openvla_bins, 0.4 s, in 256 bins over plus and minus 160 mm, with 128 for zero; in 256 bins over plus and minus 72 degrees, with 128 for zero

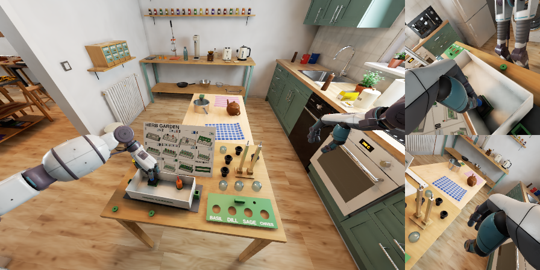R 464 33 532, 0 76 65, -6 -65 76, 35, tips 21 30 153, 34 85 155, 9 86 154. L -272 213 715, 0 76 65, -91 -28 32, 0, tips 19 -48 154, 25 -62 154, 9 -54 90. Base. Camera 714, 0 -76 -65

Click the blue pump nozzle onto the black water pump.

128 128 128 128 128 128 75 128 128 128 128 128 128 128 128 128 128 132 130 128 128 128 1 127 135 130 126 118 132 128 128 129 128 128 128
